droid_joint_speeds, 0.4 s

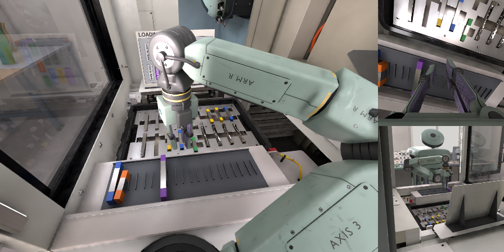R joints 78 114 -58 125 -53 99 40, 541 -27 219, 1 -1 -100, 29 -96 1, 24. Torso joints 616. Base. Head -8 41. Camera 240 -11 542, 75 -10 -66, -14 -99 0

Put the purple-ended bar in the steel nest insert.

[-0.11, -0.03, 0.31, 0.37, 0.25, -0.05, 1.16, 0.80, -0.004, 0.000, 0.000, 0.000, 0.00, 0.00]
